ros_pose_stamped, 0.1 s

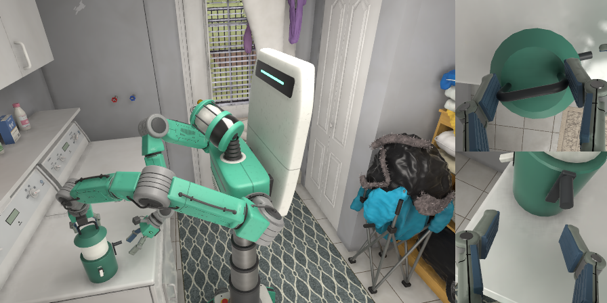R 491 4 108, 78 14 -62, 18 -98 0, 63. L 625 -2 249, 8 -33 -94, -98 -21 -1, 65. Base. Camera 288 936 998, -21 -85 -48, -97 25 -4
right_pose: {position: {x: 0.4906, y: 0.0039, z: 0.1083}, orientation: {x: -0.895, y: -0.083, z: -0.437, w: 0.039}}
right_gripper: {position: 0.0630}
left_pose: {position: {x: 0.6247, y: -0.0017, z: 0.2490}, orientation: {x: 0.764, y: -0.621, z: 0.139, w: 0.106}}
left_gripper: {position: 0.0652}
base: {forward: 0.0000, left: 0.0000, turn_left: 0.000}

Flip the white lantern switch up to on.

right_pose: {position: {x: 0.4946, y: 0.0501, z: 0.0829}, orientation: {x: -0.897, y: -0.063, z: -0.437, w: 0.029}}
right_gripper: {position: 0.0670}
left_pose: {position: {x: 0.6246, y: -0.0011, z: 0.2420}, orientation: {x: 0.766, y: -0.619, z: 0.136, w: 0.109}}
left_gripper: {position: 0.0556}
base: {forward: -0.0001, left: 0.0000, turn_left: 0.000}
